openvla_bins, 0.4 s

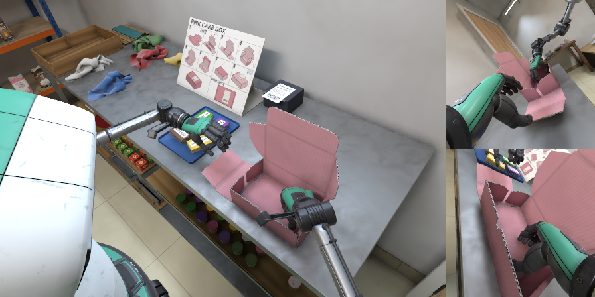R 181 184 769, 10 65 76, -5 -76 65, 47, tips 15 16 124, 21 78 125, 4 78 125, -12 78 121, -28 80 109. L -20 6 886, 64 74 23, -55 23 80, 62, tips 15 -8 124, 21 -85 125, 4 -85 125, -12 -86 121, -28 -88 109. Base. Camera 1510, -10 -70 -71

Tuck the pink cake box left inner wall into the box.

128 128 128 128 128 128 121 128 128 128 128 128 128 128 128 128 128 128 128 128 128 128 139 161 129 128 128 128 166 128 128 128 128 128 128 128 128 128 128 128 128 128 128 128 128 128 128
